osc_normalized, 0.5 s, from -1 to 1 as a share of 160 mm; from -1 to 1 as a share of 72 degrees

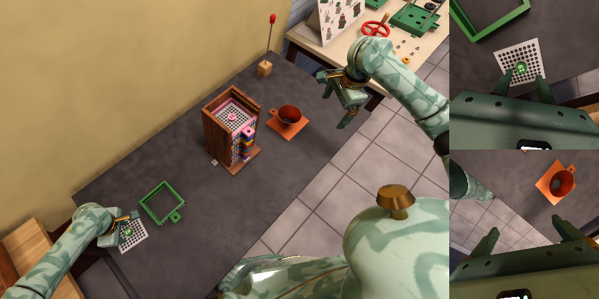R 535 -232 299, -1 1 -100, 100 1 -1, 110. L 319 502 58, 0 1 -100, -100 5 0, 47. Base. Camera 136 169 895, 47 -6 -88, -16 -99 -1

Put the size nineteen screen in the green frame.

[0.000, 0.000, 0.000, 0.000, 0.000, 0.000, -1.00, 0.037, -0.004, -0.137, 0.000, 0.000, 0.000, 0.14, 0.000, 0.000, 0.000]
